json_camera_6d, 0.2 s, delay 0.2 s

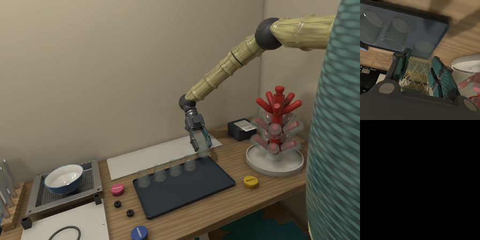R 103 115 1081, 29 88 -39, 95 -21 23, 51. Camera 673, -9 -90 -42
{"arm": {"position": [0.103, 0.115, 1.081], "rotation": [-0.119, 0.432, 0.894, 0.950, -0.212, 0.228], "gripper": 0.051}}

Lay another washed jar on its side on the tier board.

{"arm": {"position": [0.086, 0.087, 1.088], "rotation": [-0.063, 0.208, 0.976, 0.953, -0.278, 0.121], "gripper": 0.041}}
